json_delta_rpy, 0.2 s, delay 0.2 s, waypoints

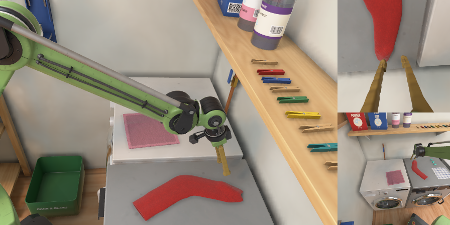R 678 -617 950, 22 -29 -93, 65 75 -8, 44. Camera 29 -779 1690, 64 42 -64, 61 -79 10

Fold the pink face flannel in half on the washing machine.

{"arm": {"position": {"x": 13.5, "y": 48.4, "z": 0.0}, "rotation": {"roll": 1.5, "pitch": 4.4, "yaw": 17.6}}}
